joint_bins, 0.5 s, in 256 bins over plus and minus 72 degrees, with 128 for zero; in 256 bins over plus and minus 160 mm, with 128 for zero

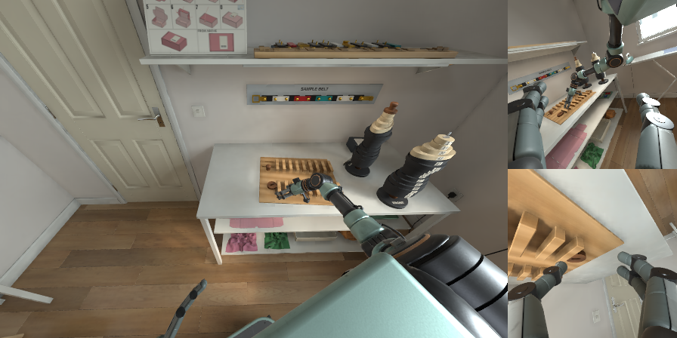R joints 6 37 76 66 -52 -127, 574 -423 90, 60 30 -74, -34 94 10, 74, tips 0 -46 145, 12 44 146, -12 45 147. L joints -50 6 138 -82 77 154, 196 22 309, 15 -99 6, -90 -16 -40, 126, tips 0 75 145, 12 -74 147, -12 -74 147. Torso joints 797. Base. Head -26 43. Camera 126 -30 784, 66 -32 -68, -44 -90 0

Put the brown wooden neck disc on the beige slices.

127 128 130 126 128 130 150 128 128 128 128 128 128 128 128 128 128 133 127 132 125 127 255 128 128 128 128 128 128 128 128 128 128 134 42 143 128 128
